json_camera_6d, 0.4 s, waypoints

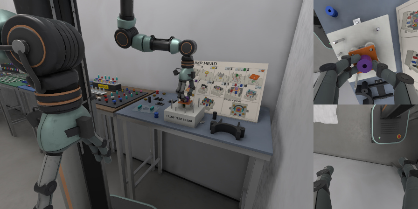R -142 141 305, 1 94 35, 30 -34 89, 126, tips 0 -75 146, 12 74 147, -12 74 147. L 145 -34 821, 2 94 35, 77 -23 60, 18, tips 0 18 144, 12 -17 146, -12 -17 146. Base. Camera 374, -2 -94 -35
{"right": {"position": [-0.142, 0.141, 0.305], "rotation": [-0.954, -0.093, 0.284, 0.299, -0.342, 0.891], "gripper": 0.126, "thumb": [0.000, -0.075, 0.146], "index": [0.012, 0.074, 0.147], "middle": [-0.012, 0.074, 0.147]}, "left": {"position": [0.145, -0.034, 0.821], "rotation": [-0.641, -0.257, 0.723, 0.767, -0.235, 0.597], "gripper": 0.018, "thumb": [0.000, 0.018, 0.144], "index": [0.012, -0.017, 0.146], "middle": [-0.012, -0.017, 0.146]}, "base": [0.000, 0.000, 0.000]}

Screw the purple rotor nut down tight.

{"right": {"position": [-0.142, 0.141, 0.305], "rotation": [-0.954, -0.092, 0.285, 0.299, -0.341, 0.891], "gripper": 0.126, "thumb": [0.000, -0.075, 0.146], "index": [0.012, 0.074, 0.147], "middle": [-0.012, 0.074, 0.147]}, "left": {"position": [0.145, -0.035, 0.822], "rotation": [-0.535, -0.287, 0.794, 0.845, -0.202, 0.496], "gripper": 0.003, "thumb": [0.000, -0.008, 0.131], "index": [0.012, 0.003, 0.138], "middle": [-0.012, 0.004, 0.137]}, "base": [0.000, 0.000, 0.000]}
